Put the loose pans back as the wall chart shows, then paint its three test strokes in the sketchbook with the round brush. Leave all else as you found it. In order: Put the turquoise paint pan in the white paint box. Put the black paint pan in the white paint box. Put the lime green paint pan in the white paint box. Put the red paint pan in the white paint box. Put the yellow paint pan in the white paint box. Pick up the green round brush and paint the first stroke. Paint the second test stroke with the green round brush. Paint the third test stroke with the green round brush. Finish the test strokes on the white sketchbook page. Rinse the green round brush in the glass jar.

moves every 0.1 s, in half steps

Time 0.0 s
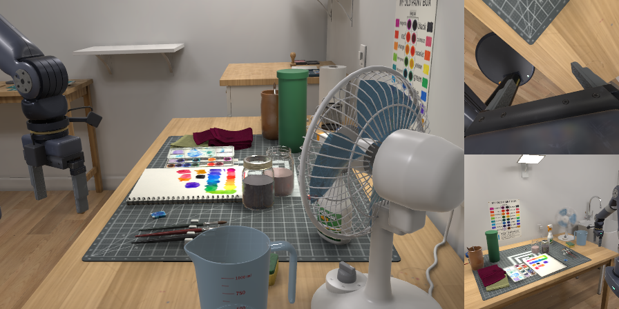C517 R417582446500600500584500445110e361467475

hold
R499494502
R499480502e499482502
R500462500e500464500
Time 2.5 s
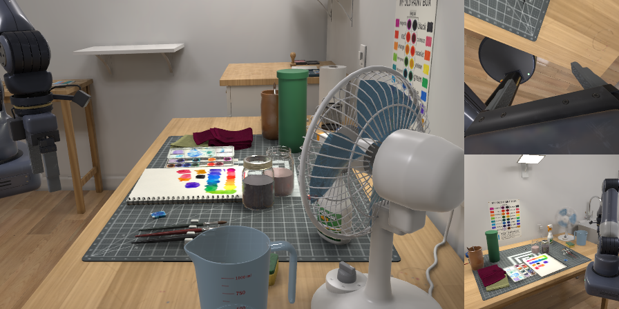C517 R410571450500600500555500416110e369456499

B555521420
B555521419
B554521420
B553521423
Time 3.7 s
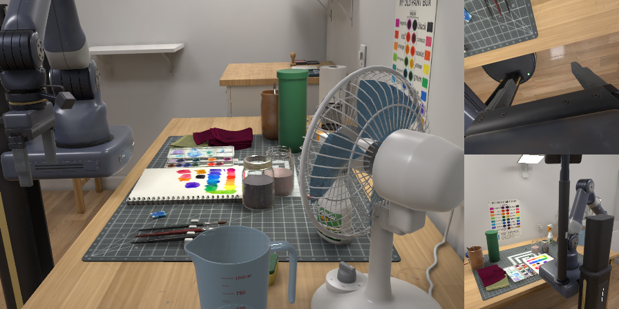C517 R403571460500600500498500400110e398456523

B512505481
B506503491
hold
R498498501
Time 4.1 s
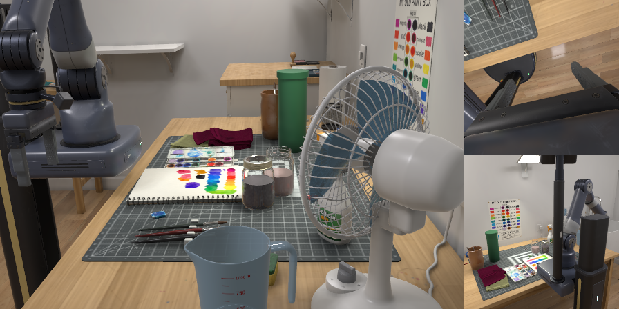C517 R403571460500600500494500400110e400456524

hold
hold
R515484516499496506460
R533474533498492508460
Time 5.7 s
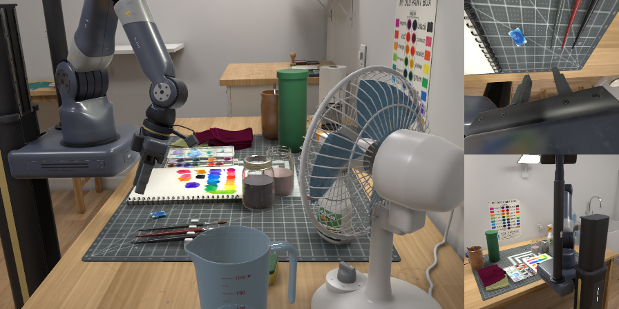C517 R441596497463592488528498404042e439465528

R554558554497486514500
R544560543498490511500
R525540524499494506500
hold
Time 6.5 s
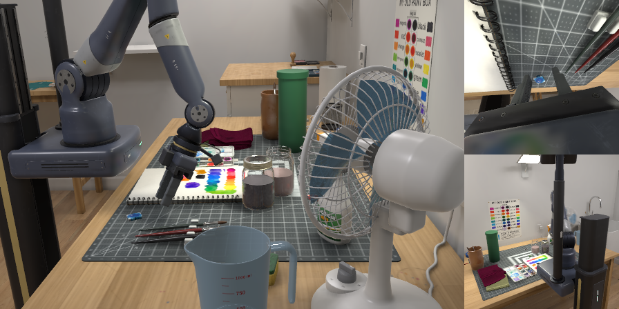C517 R452608508456588482538500407042e455476531

R498496501
R494474502502498496500
R484456501503496493500
R459474495505496490500
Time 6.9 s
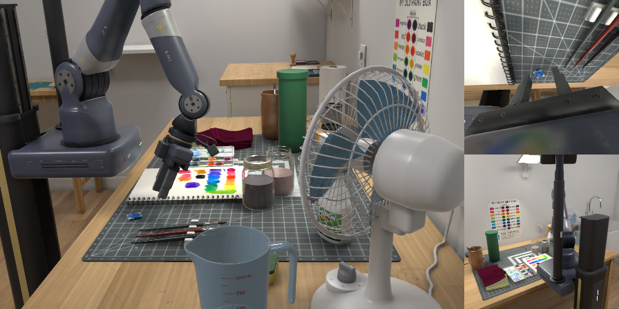C517 R450603508459590482540500408042e451471533

R437506491507494486500
R436530489507494486500
R448538493504494488500
R470526498503498493500
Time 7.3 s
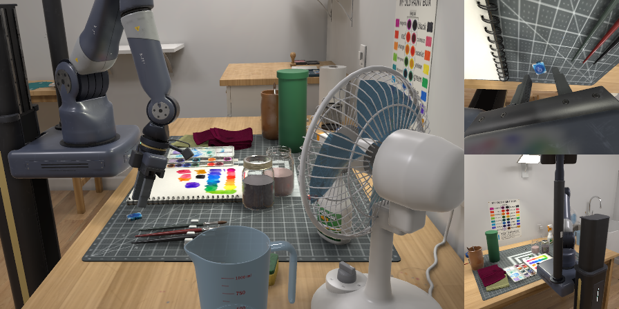C517 R438609507469594485543500410042e444470526

hold
hold
hold
R493508497500500500496
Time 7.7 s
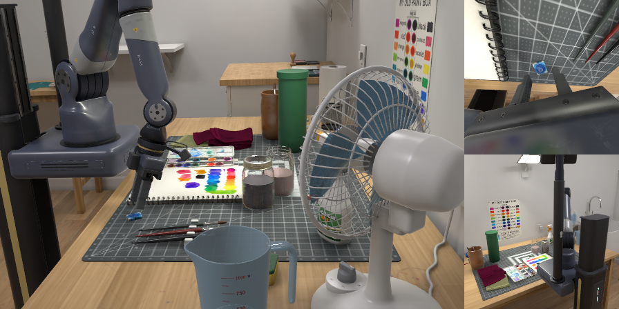C517 R437609507469594486543500410042e444470525

R487516494
R482520495500498500500
R484518498
R490518499
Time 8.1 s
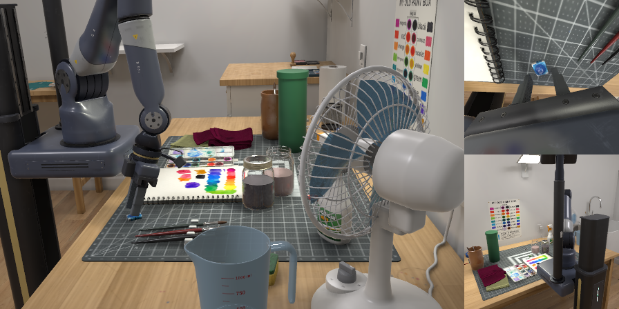C517 R434613506469594486544500410038e446474521

R497516499
R500512500
hold
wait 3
R499500498500500500482
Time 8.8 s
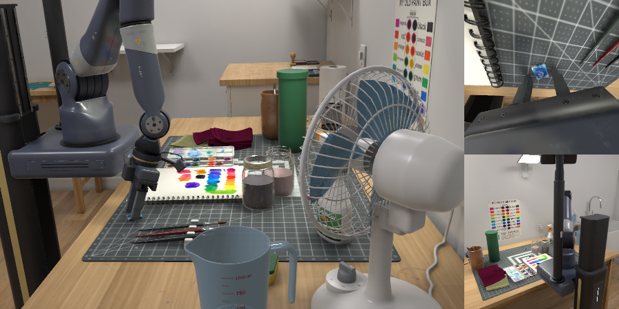C517 R434616506469594485544500410038e447476519

hold
hold
hold
hold
hold
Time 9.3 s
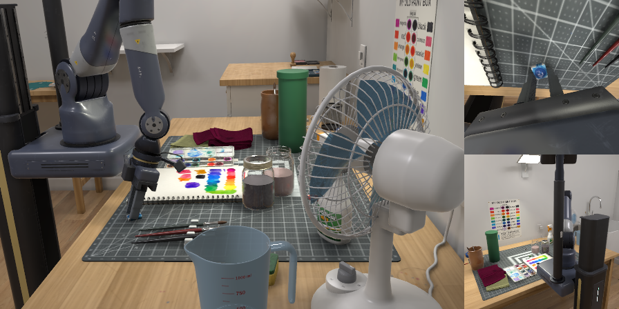C517 R434616506469594485544500410024e447476519

R503476505498500501495
R511432514498498501500
R518418536499488498500
R521442565497478499500
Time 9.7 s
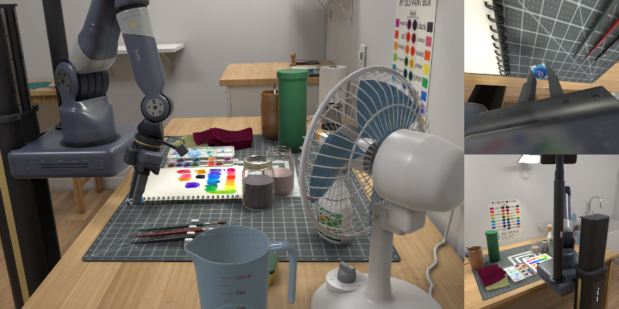C517 R436605509470594483547499412024e441466529

R523470587496470500500
R522488600494468499500
R521498606496468498500
R522502605496468498500
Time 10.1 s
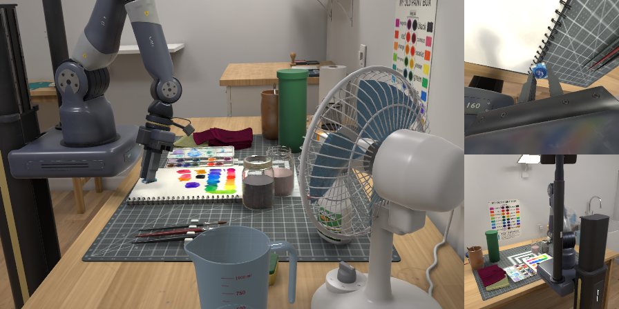C517 R442600529475593472566495425024e444462549

R523502606497466499500
R522500607497466499500
R523500606497468499500
R523502606496468498500
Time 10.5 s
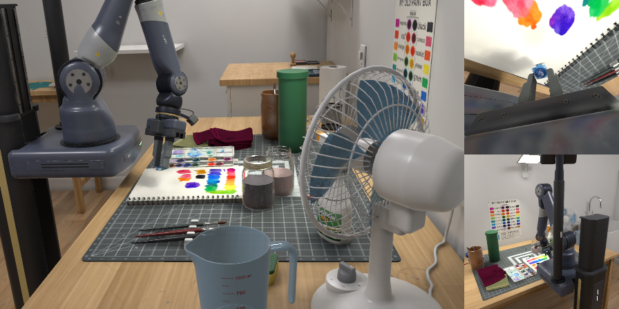C517 R447600553484592464583492444024e446462572

R522502605496468498500
R524500608497466499500
R523500606497466499500
R523502606496466500500
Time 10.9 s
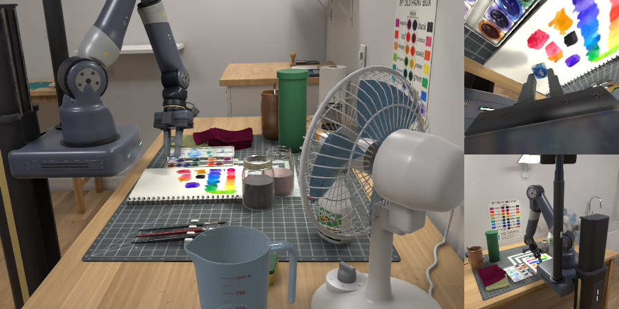C517 R453600575495590458594489467024e441464591

R524500608494466499500
R526500607494466499500
R522512597497470499500
R518532579497474499500
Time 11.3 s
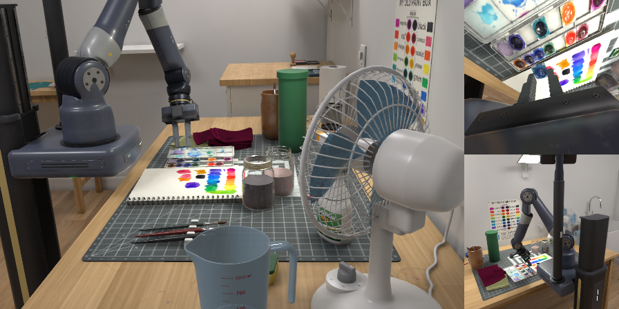C517 R458601598507588454599488491024e436469605

R513536553499480498500
R507520522
hold
R501498497
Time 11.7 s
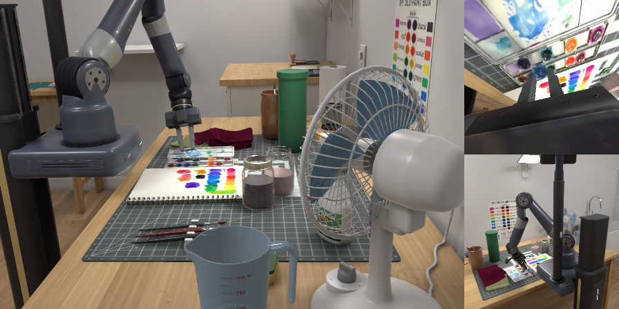C517 R460606605511588454599487500024e437474612

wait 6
R501498497
hold
hold
hold
R498516501
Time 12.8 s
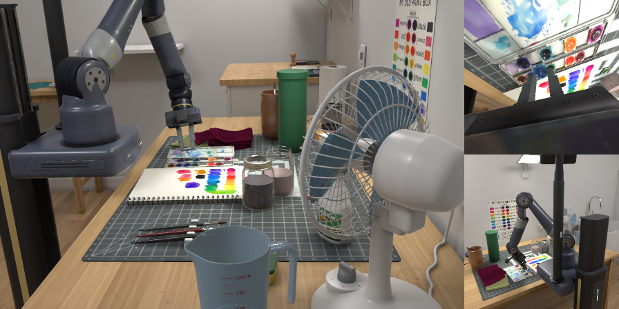C517 R460606605511588454599487500024e437473612

R497530502500498500500
R498524501
hold
hold
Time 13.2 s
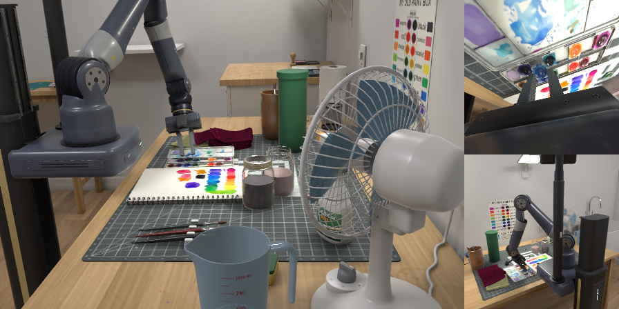C517 R460610606512588454599487501024e439477615

hold
R497506499
R498514501
R500512500
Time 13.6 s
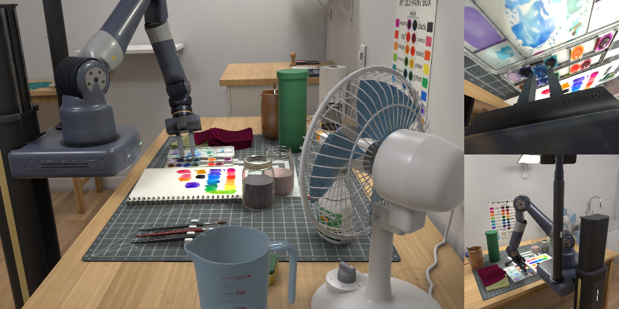C517 R460612606512588454599487501024e439478616

R499506498
R499502498
R497502499
R497500502
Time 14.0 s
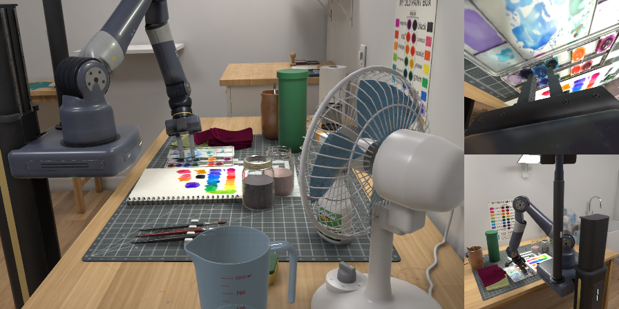C517 R460613606512588454599487501024e439479616

R497500502501500502500
R500500500507500507500
R501504497513500513500
R501504497518500517500
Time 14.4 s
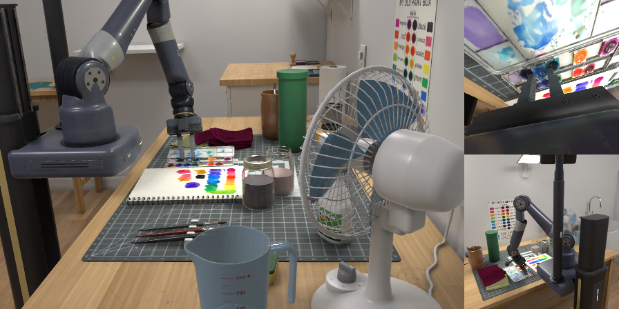C517 R460614606505591460600494500024e441478614

R501504497517500515500
R501502497511500510500
hold
hold
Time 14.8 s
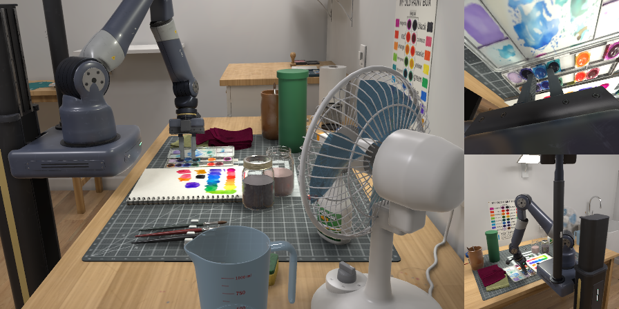C517 R460614606500594466600500500024e444477610

hold
hold
R499498498500500500510
R500498500500500500505
hold
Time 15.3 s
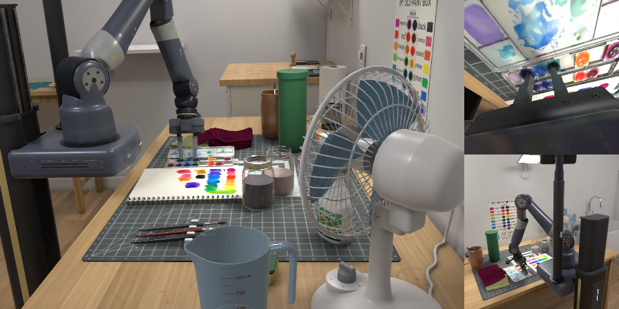C517 R460614606500594466600500500030e444477610

R499500498
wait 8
R499500498
hold
hold
hold
R520470501500506500512
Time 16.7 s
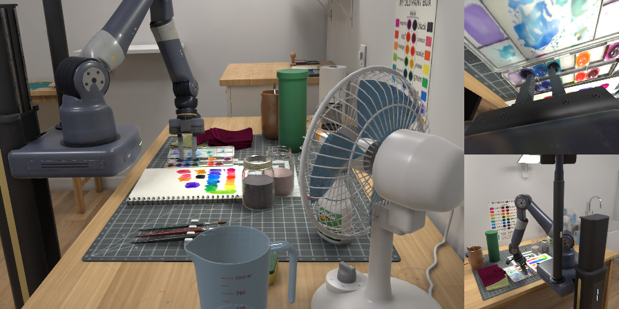C517 R460614606500594466600500500029e444477610

R544444502502512499500
R572456494503518498500
R592486484503524498500
R600498478503528498500
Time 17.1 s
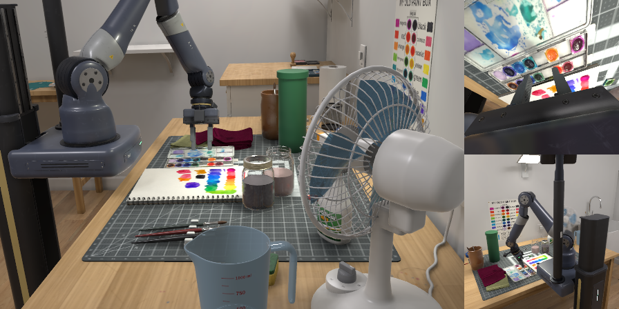C517 R474606605496595468599499487041e447474602

R602498477503526498500
R600498474503526498500
R598498468505526497500
R595498460505526497500
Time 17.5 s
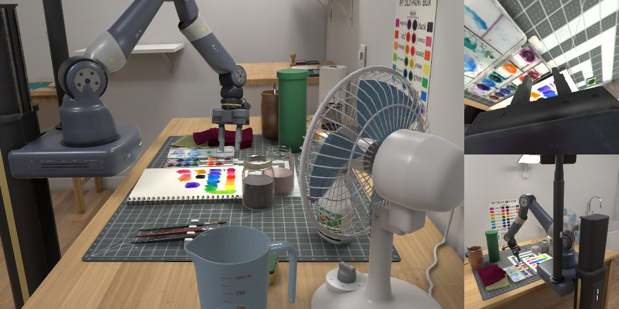C517 R497606599491596472594499467041e459480594

R591498453503524498500
R588498448503522498500
R586496442503522498500
R581496438502522496500
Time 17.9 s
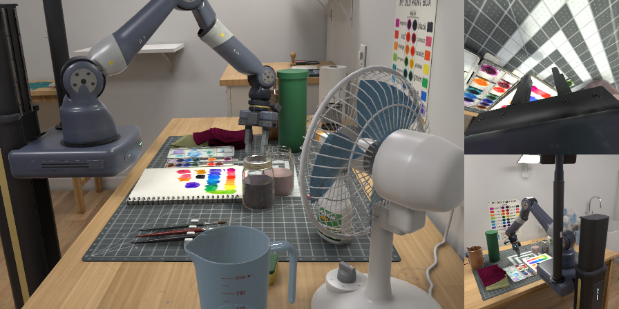C517 R516606588488596477587499451041e468486585

R580498432502522496500
R576498430503520498500
R574498426503520498500
R572498427503520498500
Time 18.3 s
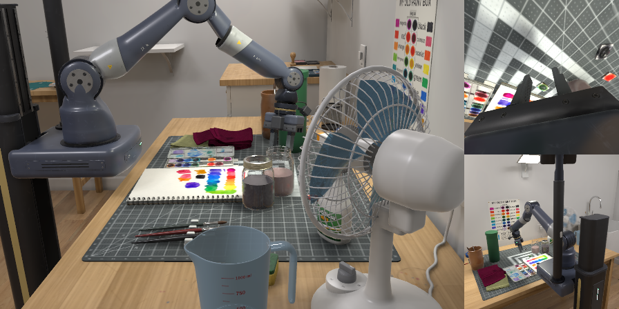C517 R533606572485597481578499437041e476495574

R571498426502520496500
R571496426502518496500
R569498427503518498500
R564512433503518498500
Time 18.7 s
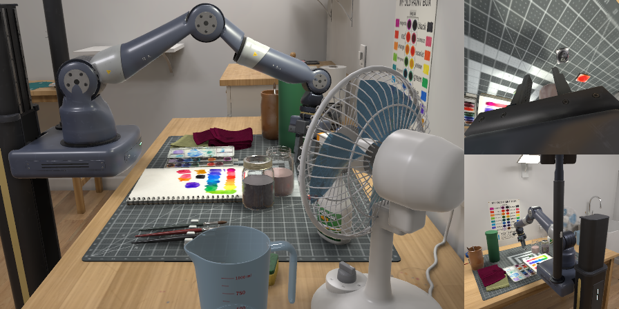C517 R547606558485598485569500428041e483508564

R554524444503514498500
R532518468501508497500
R510506489
hold
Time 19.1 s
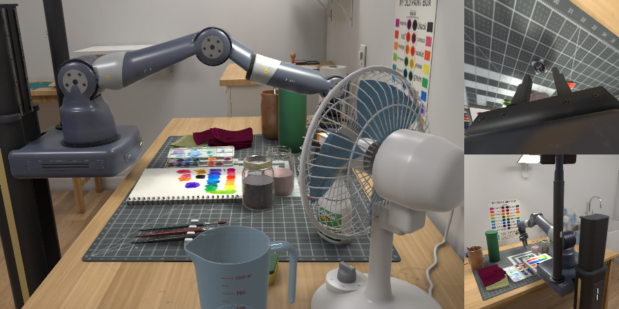C517 R556609548484598488562500422041e486520559

hold
R499498498500500500500
R497502499500500500496
R494518499
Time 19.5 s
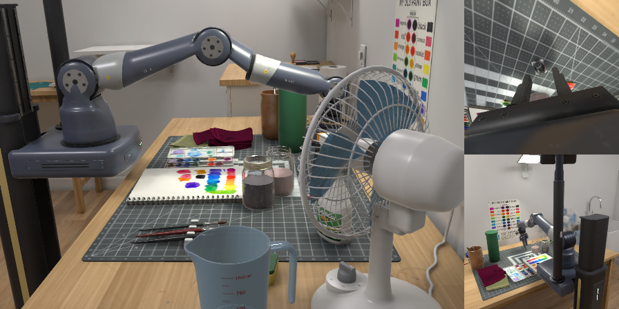C517 R556610548484598488562500422037e486520559

R490532499
R492530498
R497520499
R500510500
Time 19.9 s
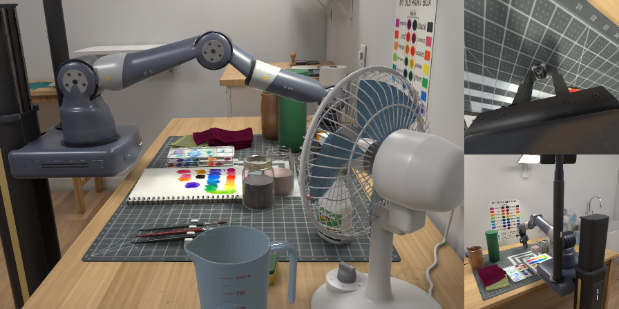C517 R555616548484598488562500422037e487523559

R497504499
hold
hold
R500498500
hold
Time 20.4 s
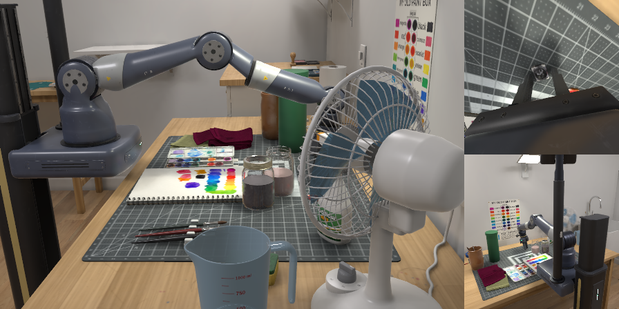C517 R555616548484598488562500422037e487523559

hold
hold
R497498499500500500483
hold
hold
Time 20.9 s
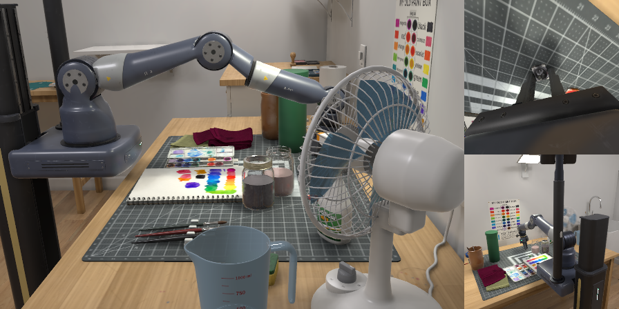C517 R555617548484598488562500422025e487523559

hold
hold
R499498498500500500495
R498474501500498500500
R499434506502496499500
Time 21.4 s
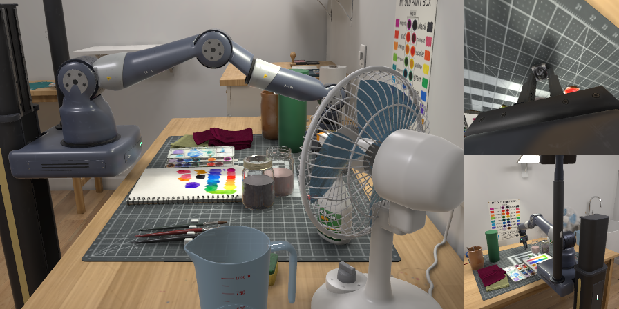C517 R555613548485598488563500422024e487522559

R484420520501490497500
R458438534502480496500
R435466547501472494500
R422484553501470494500
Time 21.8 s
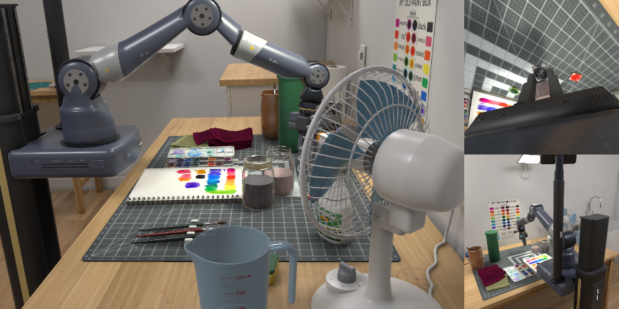C517 R545602557490599486575498434024e480501563

R415496557502470496500
R414500555504470495500
R414500555503470493500
R414498555501470494500
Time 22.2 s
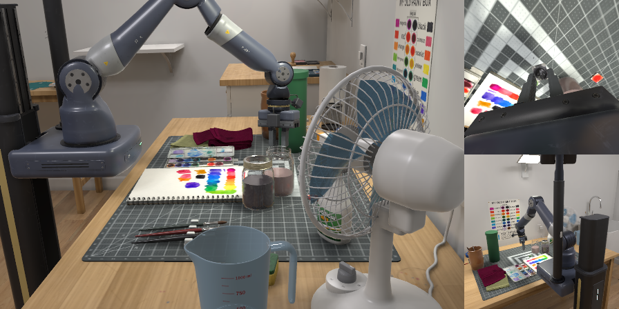C517 R527602570498599487588495452024e470484570

R417498556502468496500
R417498556504468495500
R414500555504468495500
R414500555504470495500
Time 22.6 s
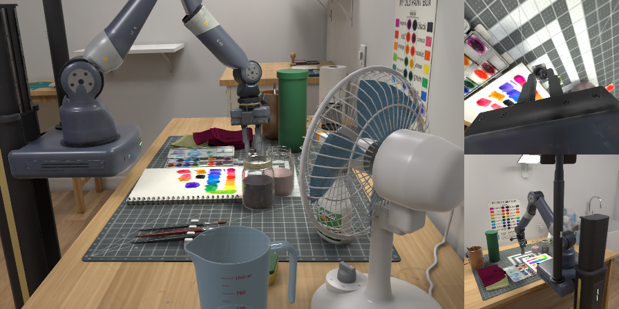C517 R510602582505599489596492475024e460474577

R415500557503468493500
R417500556503468493500
R430520547502472496500
R453552530502482499500
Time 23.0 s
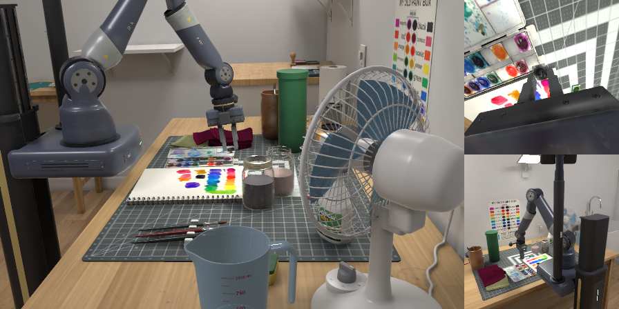C517 R494605594512599492599488496024e452469584

R476558515502490499500
R492530505
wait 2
R499498498
hold
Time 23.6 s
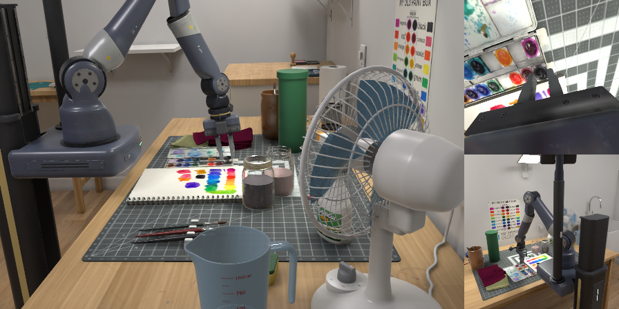C517 R492611595512599493599488499024e456474587

R498502497
R497508495
R497510495
R498508497
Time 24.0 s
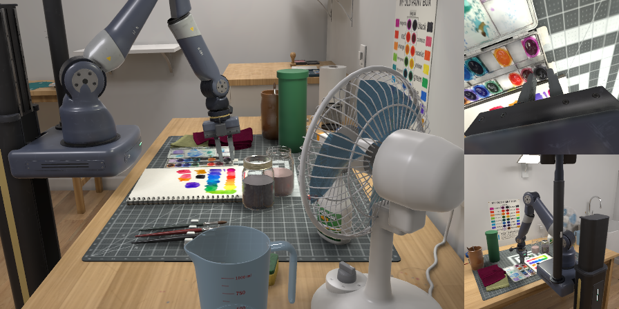C517 R492612595512599493599488499024e457475587

R499504498
R498502497
hold
R497498495
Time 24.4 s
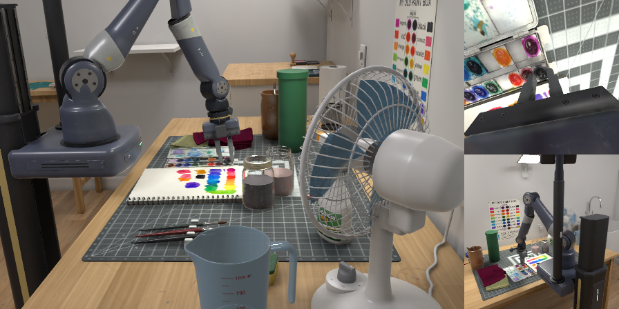C517 R492613594512599493599488499024e457475587

R497500495499500503500
R498502497499500510500
R499504498500498514500
R502504499501498516500
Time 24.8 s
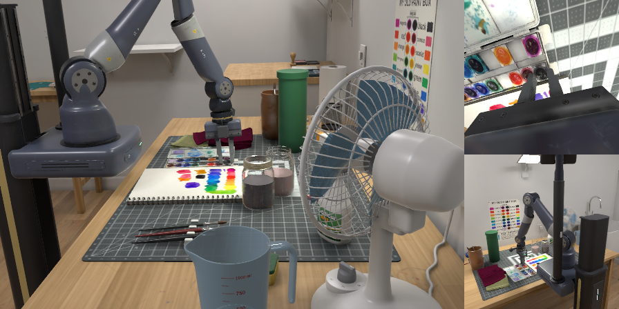C517 R491614594504600493600496500024e459476587

R500502500501500513500
R497500499500500507500
hold
hold
hold
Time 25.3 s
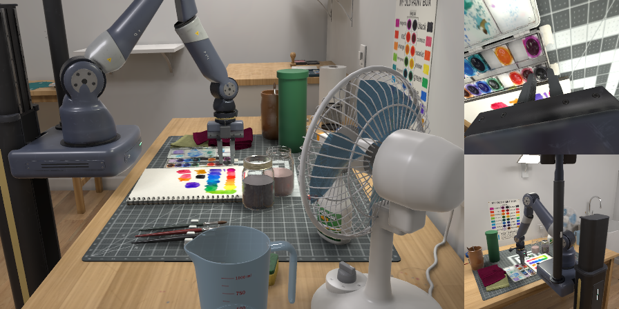C517 R491614594499600493600501500024e460478586

R499498498500500500510
R499498498500500500506
hold
hold
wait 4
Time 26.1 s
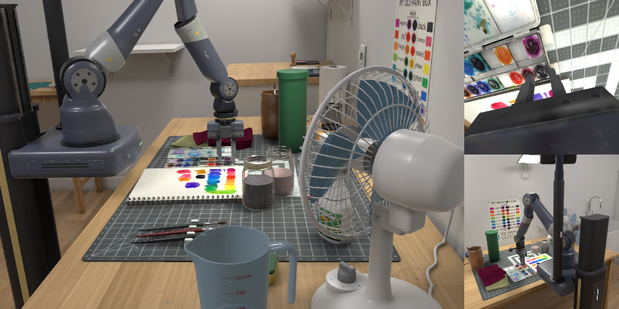C517 R491614594499600493600501500030e460477586

R515470479497504499512
R533444455496508500500
R549456433493514500500
R560484416491516501500
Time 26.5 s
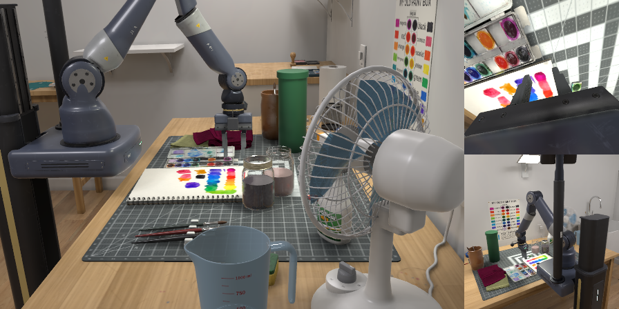C517 R499606583499599489600501492042e458474580

R565496406491518501500
R565498406488518500500
R557510415488516500500
R548522431491514501500
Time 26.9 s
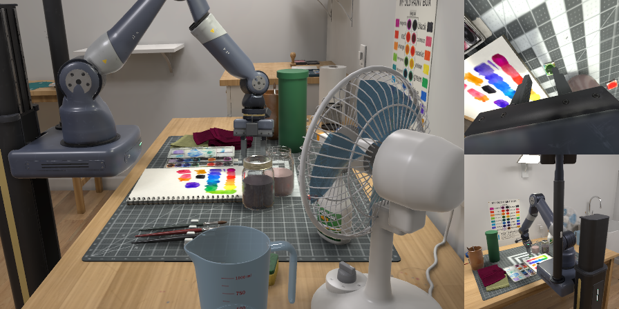C517 R513608564495598482598501479042e466479570

R530518457494508499500
hold
R499498498
hold
hold
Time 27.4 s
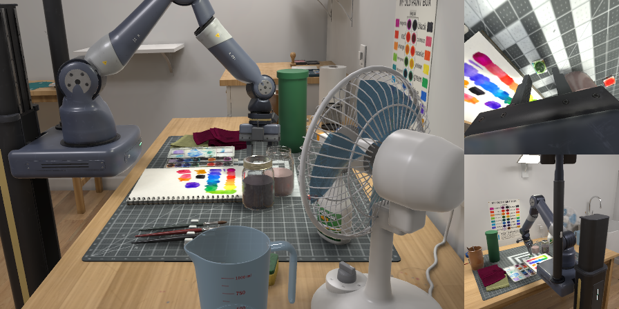C517 R515609560495598481597500477042e469482568

R495518496500498500496
R494534494500494500500
R495532496
R496520498
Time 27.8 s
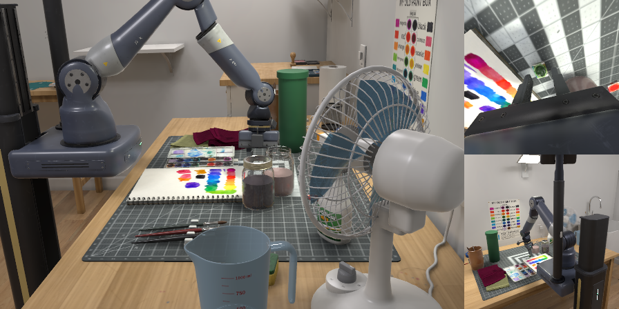C517 R514615560496598480598500480038e471486568

R497510499
hold
hold
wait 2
R499500498500500500482
